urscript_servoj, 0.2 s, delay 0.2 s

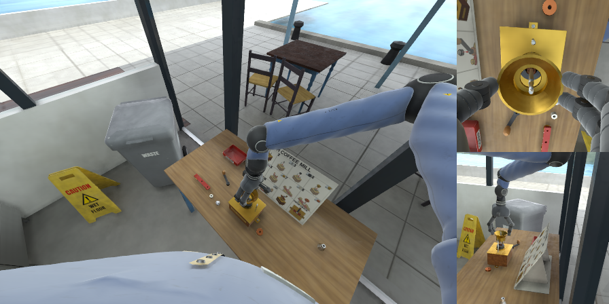R joints 89 16 -114 124 -70 -15 45, 491 26 208, 0 1 -100, -87 49 1, 80, tips 0 -57 177, 15 46 178, -15 46 178. Torso joints 894. Camera 132 18 945, 61 19 -77, 29 -96 0
servoj([1.5476, 0.2770, -1.9842, 2.1718, -1.2192, -0.2580, 0.7897])
rq_move(121)
set_thumb([0.000, -0.057, 0.177])
set_index([0.015, 0.046, 0.178])
set_middle([-0.015, 0.046, 0.178])
set_torso([0.894])

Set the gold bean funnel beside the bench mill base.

servoj([1.6785, 0.3368, -1.9368, 2.2914, -1.2441, -0.1402, 0.8483])
rq_move(146)
set_thumb([0.000, -0.046, 0.176])
set_index([0.015, 0.038, 0.177])
set_middle([-0.015, 0.036, 0.177])
